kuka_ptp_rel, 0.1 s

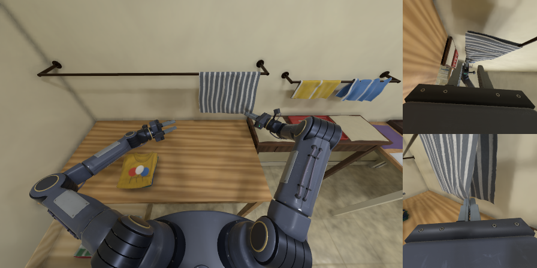R joints 20 56 -16 69 96 72 -130, 691 -287 1054, 70 71 -6, 70 -71 -9, 2. L joints 63 75 71 94 9 29 -7, 592 158 1056, 52 -85 -4, 15 4 99, 33. Torso joints 586. Base. Head 0 49. Camera 52 0 1597, 66 0 -75, 0 -100 0

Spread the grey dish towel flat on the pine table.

R: PTP_REL {A1 0.05, A2 -0.48, A3 0.02, A4 0.78, A5 -0.08, A6 0.13, A7 0.38}
R: GRIP(0.0)
